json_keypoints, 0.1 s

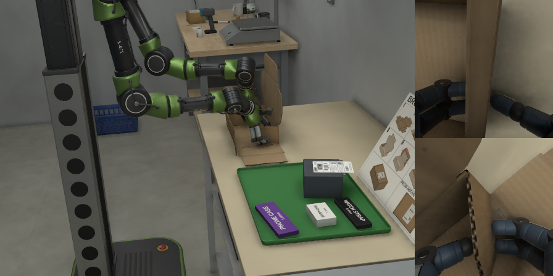R 586 -95 829, 45 -3 -89, -51 -83 -23, 0, tips 0 1 127, 12 16 129, -12 18 126. L 555 109 831, 7 -14 -99, 1 99 -14, 19, tips 0 16 127, 12 -20 129, -12 -20 129. Base. Camera 210 -1882 1589, 8 92 -38, 99 -11 -5
{"right": {"points": [531.5, -91.1, 936.4, 590.7, -86.8, 831.6, 580.5, -103.5, 827.1], "thumb": [0.0, 0.8, 126.6], "index": [11.5, 16.4, 128.5], "middle": [-11.5, 18.1, 126.4]}, "left": {"points": [546.2, 126.6, 949.1, 555.0, 128.5, 827.8, 554.5, 90.0, 833.4], "thumb": [0.0, 15.8, 126.8], "index": [11.5, -20.4, 129.2], "middle": [-11.5, -20.1, 129.2]}, "base": [0.0, 0.0, 0.000]}

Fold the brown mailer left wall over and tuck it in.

{"right": {"points": [526.2, -92.4, 916.6, 586.9, -84.6, 812.9, 576.8, -101.0, 807.7], "thumb": [0.0, 11.9, 118.6], "index": [11.5, 9.1, 125.9], "middle": [-11.5, 7.9, 125.2]}, "left": {"points": [546.6, 129.3, 958.0, 556.4, 132.5, 835.8, 555.8, 83.0, 844.8], "thumb": [0.0, 22.0, 128.3], "index": [11.5, -24.1, 130.0], "middle": [-11.5, -24.0, 130.8]}}
